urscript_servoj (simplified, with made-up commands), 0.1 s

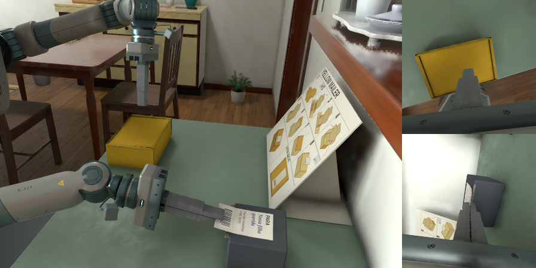R joints 63 44 -58 79 12 -33 148, 938 -383 84, 98 1 -18, -18 0 -98, 0. L joints 108 13 -91 73 111 -87 58, 669 -26 167, 1 -21 -98, -7 -98 21, 0. Torso joints 497. Base. Camera 975 -923 541, -13 88 -45, 99 16 4
right: servoj([1.1032, 0.7679, -1.0165, 1.3821, 0.2020, -0.5764, 2.5826])
right: rq_move(255)
left: servoj([1.8927, 0.2295, -1.5852, 1.2791, 1.9436, -1.5209, 1.0074])
left: rq_move(255)
set_torso([0.497])
set_base([0.000, 0.000, 0.0000])

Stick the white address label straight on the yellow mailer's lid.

right: servoj([1.1182, 0.7722, -1.0207, 1.3873, 0.2197, -0.5856, 2.5699])
left: servoj([1.9331, 0.1976, -1.6204, 1.1510, 1.9626, -1.6107, 0.9766])
set_base([0.000, 0.000, 0.0001])
